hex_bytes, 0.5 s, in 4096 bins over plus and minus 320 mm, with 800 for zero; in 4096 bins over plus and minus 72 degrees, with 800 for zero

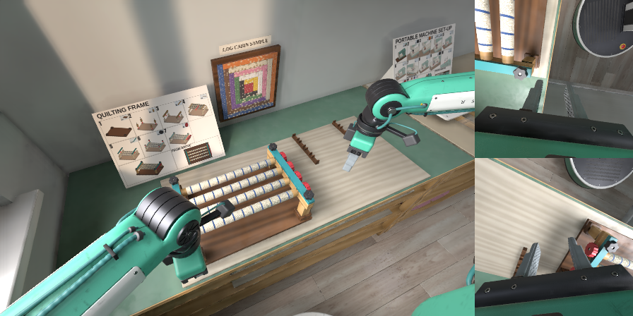R 308 507 425, -6 100 -2, -55 -5 -83, 48. L -116 502 150, 0 100 0, 38 0 -93, 37. Base. Camera 709, -4 75 67, 100 5 0

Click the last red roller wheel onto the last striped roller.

8067FA7EA84E8327F39068007FF800800800800A99800800800
